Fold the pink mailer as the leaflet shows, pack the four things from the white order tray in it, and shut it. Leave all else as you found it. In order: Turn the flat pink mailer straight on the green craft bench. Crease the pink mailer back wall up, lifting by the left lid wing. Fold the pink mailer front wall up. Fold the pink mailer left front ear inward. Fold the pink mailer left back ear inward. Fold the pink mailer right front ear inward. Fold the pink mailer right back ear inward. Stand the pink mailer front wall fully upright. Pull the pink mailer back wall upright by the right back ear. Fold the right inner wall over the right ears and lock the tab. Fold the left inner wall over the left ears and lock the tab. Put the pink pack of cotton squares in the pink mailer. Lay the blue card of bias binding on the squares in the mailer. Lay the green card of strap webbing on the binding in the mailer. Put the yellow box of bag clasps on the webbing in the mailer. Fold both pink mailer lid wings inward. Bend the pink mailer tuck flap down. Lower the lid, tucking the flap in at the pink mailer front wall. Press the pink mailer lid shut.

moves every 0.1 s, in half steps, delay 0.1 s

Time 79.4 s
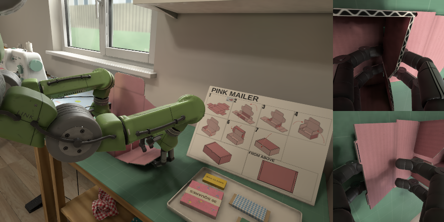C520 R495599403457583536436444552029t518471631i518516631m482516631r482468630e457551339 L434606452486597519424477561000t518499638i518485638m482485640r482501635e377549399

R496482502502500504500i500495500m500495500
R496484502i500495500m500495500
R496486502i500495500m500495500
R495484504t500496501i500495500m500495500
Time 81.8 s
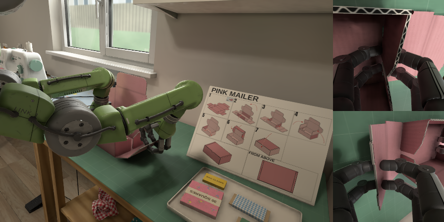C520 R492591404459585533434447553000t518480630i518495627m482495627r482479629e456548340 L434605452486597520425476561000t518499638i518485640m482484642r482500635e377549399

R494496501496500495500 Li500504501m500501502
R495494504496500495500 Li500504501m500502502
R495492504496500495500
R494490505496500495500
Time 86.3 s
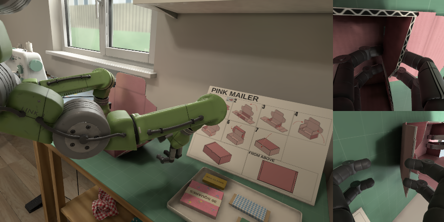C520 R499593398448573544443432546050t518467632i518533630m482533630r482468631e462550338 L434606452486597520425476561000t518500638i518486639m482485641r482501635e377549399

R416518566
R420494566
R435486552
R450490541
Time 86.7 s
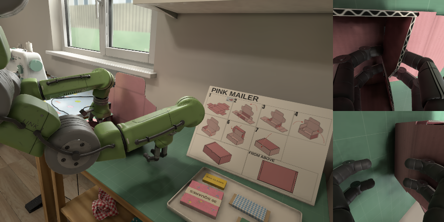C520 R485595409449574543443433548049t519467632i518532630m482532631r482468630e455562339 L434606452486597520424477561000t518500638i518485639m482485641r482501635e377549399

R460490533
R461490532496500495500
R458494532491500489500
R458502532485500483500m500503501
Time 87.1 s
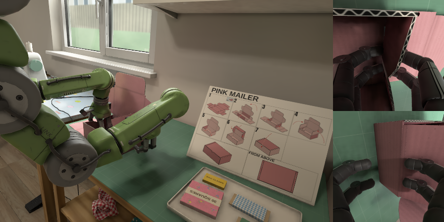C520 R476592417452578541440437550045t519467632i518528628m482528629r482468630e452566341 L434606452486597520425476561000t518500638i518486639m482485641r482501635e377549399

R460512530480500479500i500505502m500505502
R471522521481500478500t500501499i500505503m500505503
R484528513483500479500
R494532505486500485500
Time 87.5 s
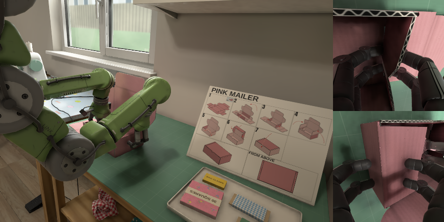C520 R470596421465589530432454557050t519468631i518534631m482533631r482468630e450566344 L434606452486597520424477561000t518499638i518485639m482485641r482501635e377549399

R499534502490500490500
R501526498i500499500
R500512500499500497500m500499500
R500502500i500498499
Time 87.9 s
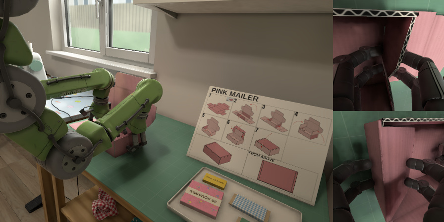C520 R470601421468591526430459559050t518468631i518534631m482534632r482468630e449566344 L434606452486597520424477561000t518499638i518485639m482485641r482501635e377549399

Rm500498499
Ri500497499
R500502500i500498500m500498500r500502500
R500506500493500493500t500504500r500505500
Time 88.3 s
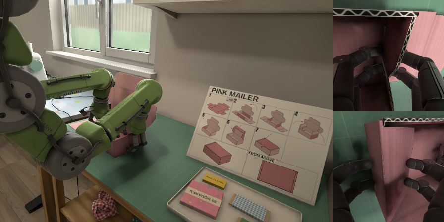C520 R470601421469592526430460559049t518468631i518534631m482534631r482469630e449566344 L434606452486597520424477561000t518499638i518485639m482485641r482501635e377549399

R499512502487500484500
R499516502483500479500i500499500r500505500
R501520498481500478500t500503500i500497500m500497500r500502500
R502520497481500478500t500508497i500488496m500488496r500510496
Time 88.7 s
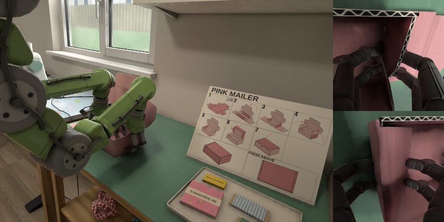C520 R471604421482597516426476562044t518473631i518533631m482533631r482473630e447566346 L434606452486597520424477561000t518499638i518485639m482485641r482501635e377549399

R504516498481500478500t500512494i500480492m500480492r500517492
R504512498482500480500t500513494i500479491m500479491r500519491
R503508499484500481500i500487495m500487495r500514493
R501506498487500486500t500511496i500490497m500490497r500516493
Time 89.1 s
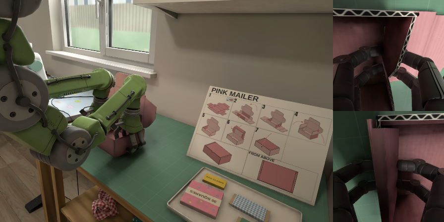C520 R472607419498600502423497564022t519481628i518519625m482519626r482481627e446564349 L434606452486597520424477561000t518499638i518485639m482485641r482501635e377549399

R504508498493500493500i500490498m500490498
R505508496
R506508495497500498500
R506508495
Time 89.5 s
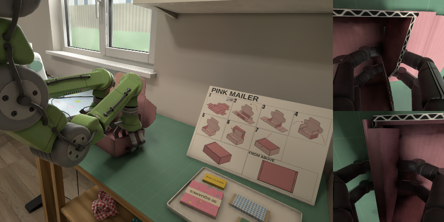C520 R473606419499600501423499564019t519484628i518519625m482519626r482484628e446564350 L434606452486597520424477561000t518499638i518485639m482485641r482501635e377549399

R505508496498500499500
R505508496i500490499
Rm500491499
R504514498i500491499
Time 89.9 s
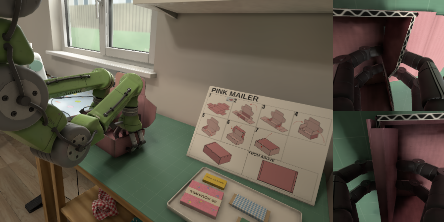C520 R473607419500600501423499564017t519485628i518518626m482518626r482485627e446564349 L434606452487597520424477561000t518499638i518485639m482485641r482501635e377549399

R504518498
R502522497
R501524498t500504498r500510495
R500522500
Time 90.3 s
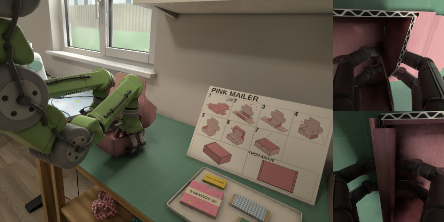C520 R474609418500600501423500564011t519488625i518515626m482515626r482488624e446565349 L434606452486597520424477561000t518499638i518485639m482485641r482501635e377549399

Rt500502500r500508498
hold
hold
R497498501
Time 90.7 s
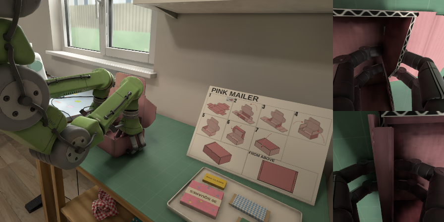C520 R474610418500600500423500564009t519488625i518514626m482514626r482488624e446565349 L434606452486597520424477561000t518499638i518485639m482485641r482501635e377549399

R497488501t500509498i500488497m500488497r500515495
R501484498507500507500
R502486497511500512500
R501494498500498500500t500509496i500487493m500487493r500515492
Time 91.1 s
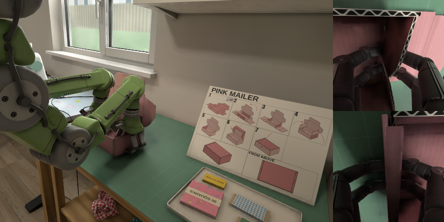C520 R474607418496600504424495564005t519492627i518513628m482513628r482491626e446565348 L434606452486597520424477561000t518500638i518485639m482485641r482501635e377549399

R501502498487498486500i500486492m500486492
R501498498498500496500i500485491
R500494500511500512500
R499496502507500507500
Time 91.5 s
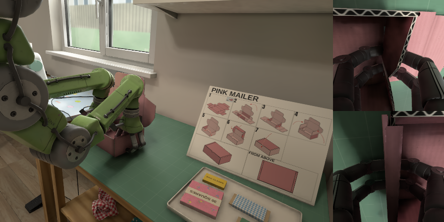C520 R474607418497600503423496564005t519492627i518513629m482513629r482492627e446565348 L434606452487597520424477561000t518499638i518485639m482485641r482501635e377548399

R498500503495500494500m500485491
R495506504
R494510505
R494512505500500500500
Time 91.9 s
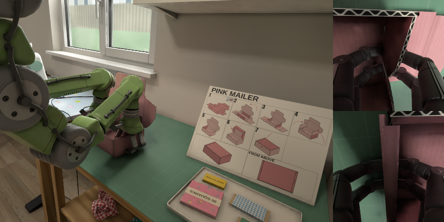C520 R474609418500600500423500564005t519492628i518512629m482512629r482491628e446565349 L434606452486597520425477561000t518499638i518485639m482485641r482501635e377549399

R495516504
hold
hold
R496506502t500507496i500489493m500489493r500512494
R496500502t500502499i500496498m500496498r500505498
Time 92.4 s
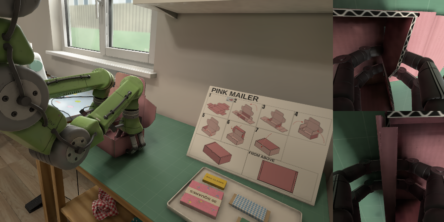C520 R474609418500600500423500564005t519491627i518512628m482512628r482491627e446565349 L434606452486597520424476561000t518499638i518486639m482485641r482501635e377549399

R495494504t500499500i500501500m500501500r500501500
R495490504t500499500r500499500
R498488503t500498500i500502500m500502500r500499500
R498484503t500498499i500503500m500503500r500499499
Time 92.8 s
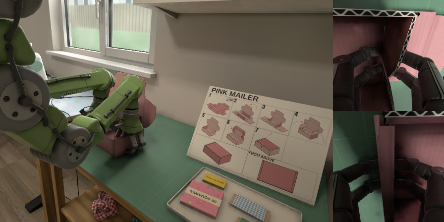C520 R474607418500600500423500564009t519488628i518513629m482513629r482488628e446564349 L434606452486597520425477561000t518499638i518485639m482485641r482501635e377549399

R499460502t500497499i500504500m500504500r500497499
R497436501t500497499i500502500m500502500r500497499
R499422502m500501500
R495426504t500498501i500501501m500501501r500498501
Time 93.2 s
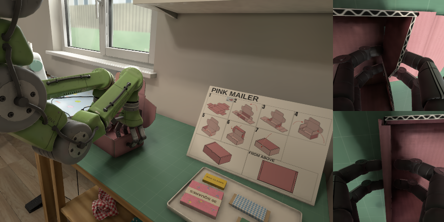C520 R474598418500600500423500564015t519485627i518516629m482516629r482485627e447560351 L434606452486597520425477561000t518499638i518485639m482485641r482501635e377549399

R478450519502500504500t500498502i500502501m500502501r500497502
R461478532504500505500t500497503r500497503
R470504526502500504500i500502501m500502501
R488520511r500498501
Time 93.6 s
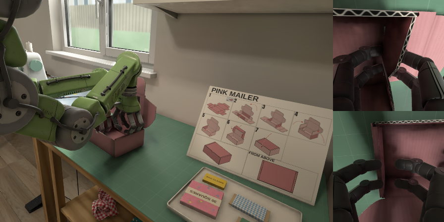C520 R469589422498600502423497564020t519482630i518518629m482518629r482482630e446556354 L434606452486597520424477561000t518499638i518485639m482485641r482501635e377549399

R499530502i500501501
R500530500
R501524498
R501518498t500498503r500498502
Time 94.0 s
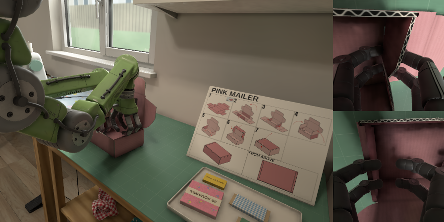C520 R468592423499600502424497564020t519483628i518519630m482519630r482483628e446558354 L434606452486597520424477561000t518499638i518485639m482485641r482501635e377549399

R498504499r500497503
R497488501t500497504
R499474502t500498503r500497503
R499464502r500499501
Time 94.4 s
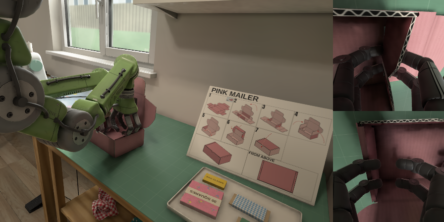C520 R468589423498600502423497564023t519480632i518519630m482519630r482480631e446556355 L434606452486597520425477561000t518499638i518485639m482485641r482501635e377549399

R498476499t500501499r500501499
Rr500501499
hold
hold
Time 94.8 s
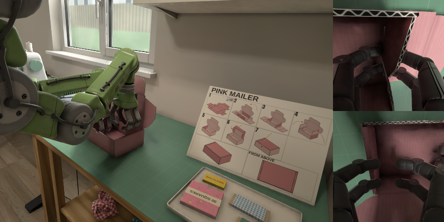C520 R468586423497600502423497564022t519481631i518519630m482519630r482481631e446553354 L434606452486597520425477561000t518499638i518485639m482485641r482501635e377549399

R504500498t500494500i500506500m500506501r500495500 L492524494t500494496i500500501m500499501r500495497
R508498496498500499500t500489501i500512500m500512501r500489500 L492520494t500500501i500501500m500501500r500499500
R507498493498500496500t500486504i500516505m500516505r500484505 L492518494t500501500i500499500m500499500r500501500
R507498493498500496500t500487509i500517512m500517512r500483512e498486496 L492514494t500501500i500498501m500498501r500501500e498506499
R506498492498500496500t500484514i500514513m500514513r500486513e498490496 L491510496t500501499i500496501m500496501r500502500e497502498
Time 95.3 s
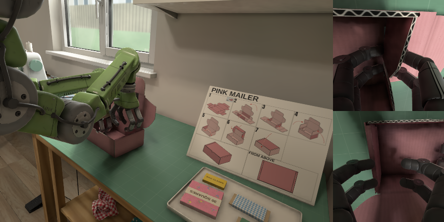C520 R469586422499600501423498564048t519468634i518532634m482532634r482468634e446551354 L434606452486597520425476561000t518502639i518486638m482485640r482503636e377549399

R506496492498500496500t500487511i500509509m500509509r500491509 L491506496t500502498i500496500m500496500r500502499
R506498492497500498500i500507505m500507505r500493505 L492502494t500508496i500496497m500497496r500508497
R507496493497500498500t500497501 L493490495t500514493i500493494m500495492r500513496
R507498493498500496500 L497450501t500517494i500489493m500491491r500516497
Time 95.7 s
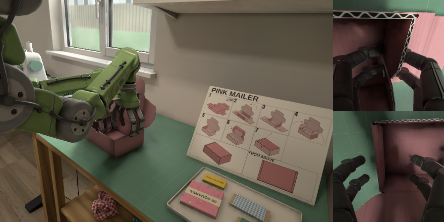C520 R471586421501600499423501564077t519453647i518547646m482546646r482453646e446550353 L433606451485597519425476561009t518508636i518483635m482483637r482508634e376548399

R506498492498500496500m500501500r500499500 L498410503t500516498i500488496m500489495r500517498
R506498492498500496500 L497390505t500515499i500488500m500487499r500517499
R506500492497500498500 L490392508497500498500i500493500
R505514493 L471418521487500491500e495474514
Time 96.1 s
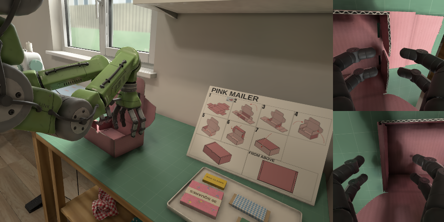C520 R472585419503600497423504564080t519452646i518548647m482548647r482452647e446549353 L432588452485597520425476561043t518529632i518470631m482471631r482528631e377540400

R502530497e500510500 L449454535480500484500r500502500e484496516
R500540500e495498487 L436486543474500477500e476510517
R497538501501500498500e495500487 L434506547471500475500t500500499
R497540498 L434530549474494475500
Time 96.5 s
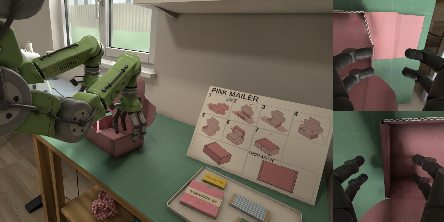C520 R473593419504600496423505564080t519452646i518548647m482548647r482452647e446550351 L420580460501600501423500564048t518532631i518468630m482468631r482532631e372540403

R499540497 L438546555481486475500
R500538500 L451562556490478479500
R498540499 L465576554499472484500
R499538497 L478584539501476491500
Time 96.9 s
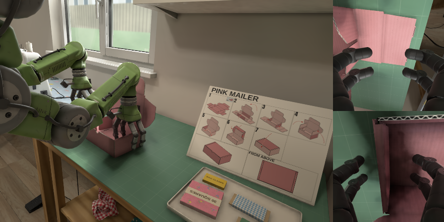C520 R473601419504600496423505564080t519452646i518548647m482548647r482452647e445555350 L410593472518598493416519551048t518532630i518468630m482468631r482532631e369547407

R499534497 L488580521503484495500
R498528496 L494548508
R498532492 L500518500
R498532492i500502501
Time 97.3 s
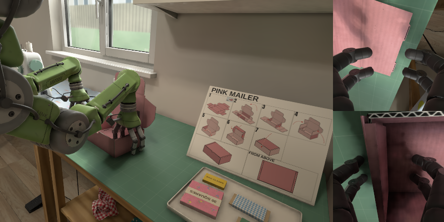C520 R473604420503600499423503564078t519452646i518546645m482546646r482452647e445556349 L408604475521598495413521545048t518532630i518468630m482468631r482532631e368552407

Ri500503502m500503501 L503502499
hold
Ri500504502m500504502
hold
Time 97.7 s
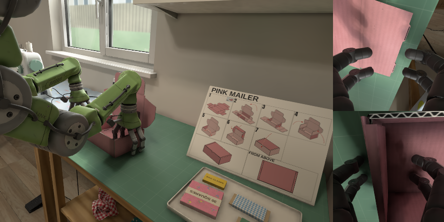C520 R473605420501600500423501564078t519452646i518546645m482546646r482452647e445557349 L409604475521598496413520545048t518532630i518468630m482468631r482532631e368552407

R500528493485500497500i500505503m500505502
R500526493480500501500
R499526494476500503500i500505502m500505502
R499526494476500503500i500505501
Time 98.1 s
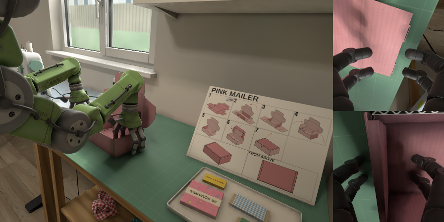C520 R473604420498600495423502564079t519452646i518547648m482547646r482452647e447555353 L409604475521598496413520546048t518532630i518468630m482468631r482532631e368552407

R499524494476500503500i500505500m500505502
R498524492476500503500i500500499m500506503
R498524492480500501500i500498499
R497526491484500499500i500497499
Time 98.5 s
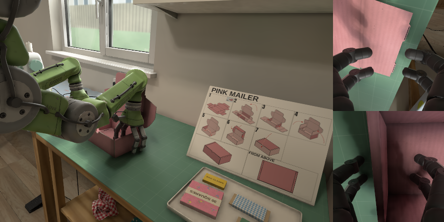C520 R473604420494599487422503563082t519453646i518550647m482547645r482452647e449551358 L409604475521598496413520545048t518532630i518468630m482468631r482532631e368552407

Rm500507503
hold
L503502499
R497526491m500508503 L506514499502500494500
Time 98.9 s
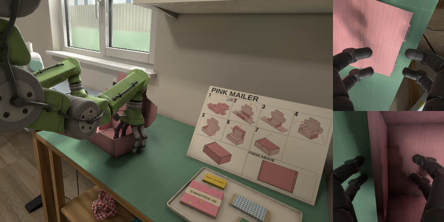C520 R473603420493599486423503563079t519453646i518548647m482547646r482452647e449551358 L409604475521598496413520545048t518532630i518468630m482468631r482532631e368552407

L508524496505496489500
L511518495505482493500
Rm500509503 L514508497499472497500
L512498501492478502500
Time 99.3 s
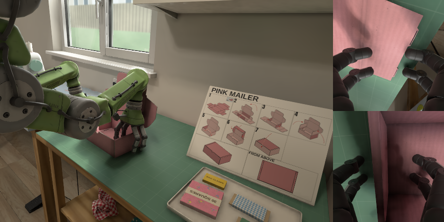C520 R473603420493599486423504563080t519452646i518548647m482547647r482452647e449551358 L411607475525597500410523536050t518534630i518468630m482468631r482532631e367554404

L507498500482490505500
R497528491m500510501 L506496502477496506500t501496500
Rm500511501 L504494501474496506500t501495499
L506494499470496508500t501494499
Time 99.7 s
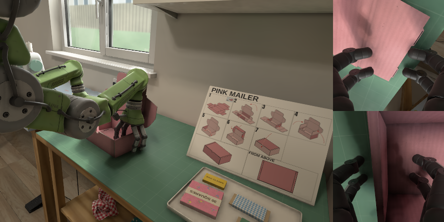C520 R473603420493599486422504563080t519452646i518548647m482546647r482452647e449551358 L411606475521597485407524527052t519536632i518468630m482468631r482532631e370550411

Rm500512501 L506496499464496509500t500493499
L506496499463496508500t500492498
L506496499465498508500t500491498
Rm500513500 L506496492478510507500t500490498
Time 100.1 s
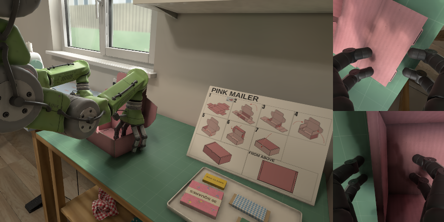C520 R473603420493599486422504563080t519452646i518548647m482546647r482452647e449551358 L411605475515591462405524521051t519535631i518468630m482468631r482532631e374542425

L506498487491526503500
L507500483497536501500t500491498
Rm500514501 L507500483499538502500
L506502485499536502500
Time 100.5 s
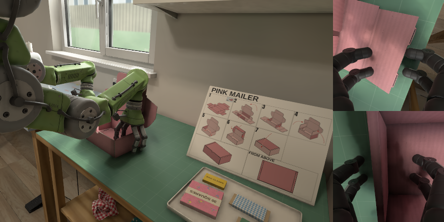C520 R473603420493599486423504563080t519452646i518548647m482547646r482452647e449551358 L411604472503591458414523545047t519531630i518468630m482468631r482532631e378540428

Rm500514501 L506502485497536501500e514488500
L504502483498536499500
Rm500514501 L504502483498536499500
L500502486502536494500t500495500
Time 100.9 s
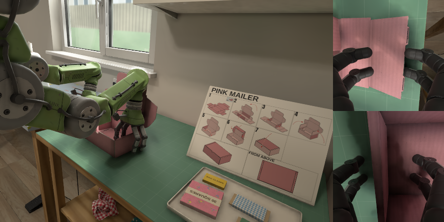C520 R473603420493599486422504563080t519452646i518548647m482547646r482452647e449550358 L410604470493590458427524564046t519530630i518468630m482468631r482532631e381538428

Rm500515501 L496500488504534483500
L492500490505532479500t499497500
L491500492503530478500t499497500
L495502494505522475500t500499501
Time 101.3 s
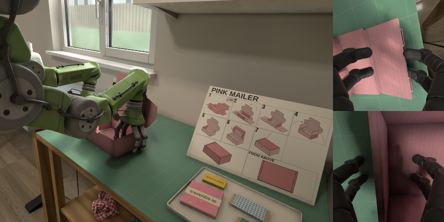C520 R473603420493599486422504563080t519452646i518548647m482548646r482452647e449550358 L409604468495592462448530580044t518529631i518468630m482468631r482533631e378542423

Rm500515501 L496502495506512470500t500500501r500499499
L496502495507508466500t500501501r500498499
L498500496507506466500t500501501r500498499
Rm500515501 L498500499505504479500t500502500r500498499
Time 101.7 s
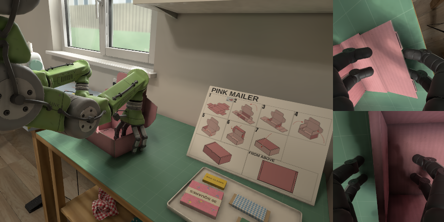C520 R473603420493599486422504563080t519452646i518548647m482548646r482452647e449550358 L409604467517593467462537585045t518530632i518468630m482468631r482533631e372547417

Lt500502499
Lt500502499
Lr500498500
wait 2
Lr500499500
L499502502
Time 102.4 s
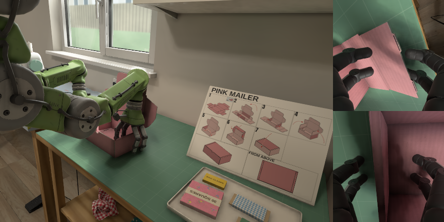C520 R473603420493599486422504563080t519452646i518548647m482548646r482452647e449550358 L409604467517593467463537585048t518532631i518468630m482468631r482531630e371548416

Rm500515501
hold
hold
L509500501497484498500t500496500i500505500m500505500
